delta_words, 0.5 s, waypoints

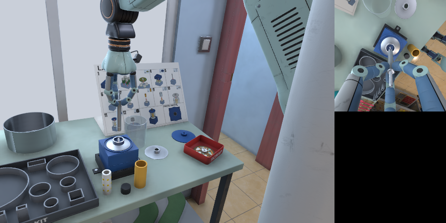R -119 261 624, 0 100 -1, 53 -1 -85, 7, tips 0 -10 146, 11 6 146, -11 6 146. Camera 503, 4 41 91, 99 -10 0

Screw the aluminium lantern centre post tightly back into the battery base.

R left 1 down 13 near 1 tipaway 0 open 4t500520489i476486483m526485482
